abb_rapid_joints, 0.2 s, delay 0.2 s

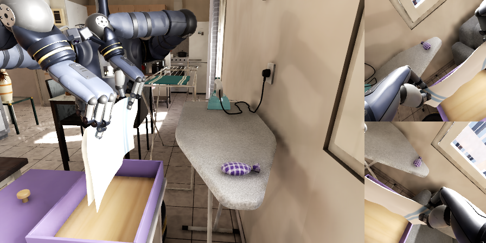R joints 92 49 -80 81 97 -73 -14, 613 -254 1031, -10 -9 -99, 69 71 -13, 0, tips 16 39 125, 16 53 126, 7 45 63, -10 43 56, -22 41 51. L joints 108 -7 -96 87 85 -101 134, 466 -113 1031, -5 -15 -99, -74 -66 14, 0, tips 13 -38 125, 17 -52 126, 7 -45 62, -10 -43 56, -22 -42 51. Torso joints 665. Base. Camera 1026 -368 1192, -73 60 -33, 63 77 0
T_ROB_R: MoveAbsJ [91.9,49.1,-80.0,80.5,96.8,-73.1,-14.4], vmax, fine, tool0;
T_ROB_R: g_MoveTo 0.0;
T_ROB_R: Set_thumb [15.9,38.7,124.9];
T_ROB_R: Set_index [16.3,53.4,126.0];
T_ROB_R: Set_middle [6.7,45.1,62.7];
T_ROB_R: Set_ring [-10.1,42.6,55.6];
T_ROB_R: Set_little [-21.9,41.5,51.0];
T_ROB_L: MoveAbsJ [108.5,-6.6,-95.7,87.2,85.3,-100.8,134.5], vmax, fine, tool0;
T_ROB_L: g_MoveTo 0.0;
T_ROB_L: Set_thumb [13.5,-37.6,124.9];
T_ROB_L: Set_index [16.6,-52.3,125.9];
T_ROB_L: Set_middle [6.5,-44.8,62.5];
T_ROB_L: Set_ring [-10.1,-42.7,55.9];
T_ROB_L: Set_little [-21.9,-41.9,50.9];
Set_torso [665.1];
Set_base [0.0,0.0,0.0];

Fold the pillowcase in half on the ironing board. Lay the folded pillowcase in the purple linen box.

T_ROB_R: MoveAbsJ [91.9,49.1,-80.1,80.5,96.7,-73.1,-14.3], vmax, fine, tool0;
T_ROB_R: Set_thumb [20.0,75.9,105.2];
T_ROB_R: Set_index [24.2,16.9,104.0];
T_ROB_R: Set_middle [6.7,45.2,62.7];
T_ROB_R: Set_ring [-10.7,42.2,55.6];
T_ROB_R: Set_little [-21.2,40.7,51.3];
T_ROB_L: MoveAbsJ [108.5,-6.6,-95.7,87.2,85.3,-100.8,134.4], vmax, fine, tool0;
T_ROB_L: Set_thumb [20.0,-76.4,104.1];
T_ROB_L: Set_index [24.6,-14.8,103.0];
T_ROB_L: Set_middle [6.5,-44.8,62.4];
T_ROB_L: Set_ring [-10.6,-42.2,56.5];
T_ROB_L: Set_little [-21.6,-41.9,50.9];
